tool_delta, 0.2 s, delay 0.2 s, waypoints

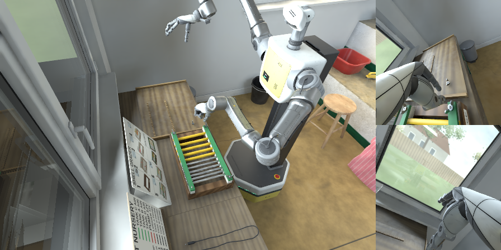R -59 608 1286, -41 90 -12, -90 -43 -11, 104, tips 9 -10 133, 25 112 135, 7 113 135, -11 113 131. L 95 958 956, 0 100 0, 65 0 -76, 5, tips 16 -35 134, 17 -66 135, 7 -47 80, -11 -43 71. Base. Camera 1101, 0 73 69, 100 0 0

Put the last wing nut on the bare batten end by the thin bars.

R500500500501500500500t500500500i500500500m500500500r500500500 L501490506501500471499t500500500i500500500m500500500r500500500 B500500500
